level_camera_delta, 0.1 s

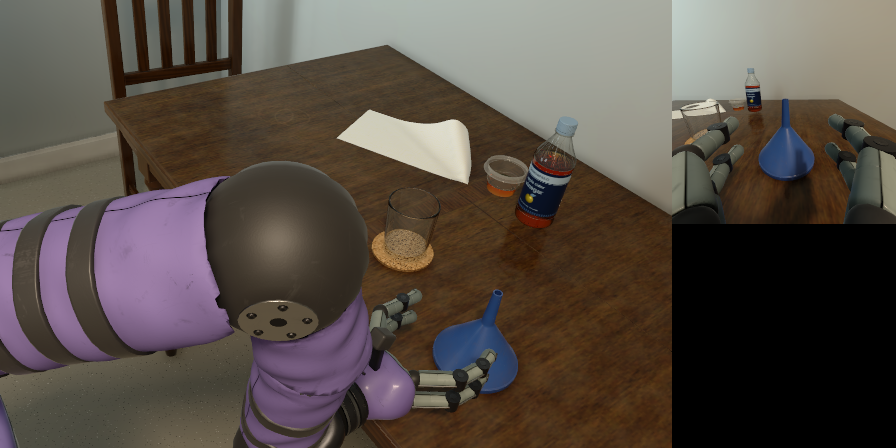R 188 560 515, 77 0 64, 64 0 -77, 100, tips 18 -58 146, 18 58 147, -18 57 147, -18 -57 147. Camera 657, 6 61 79, 99 -10 0

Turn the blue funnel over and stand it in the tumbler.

R503502501500500500497t500503500i500497500m500498500r500503500
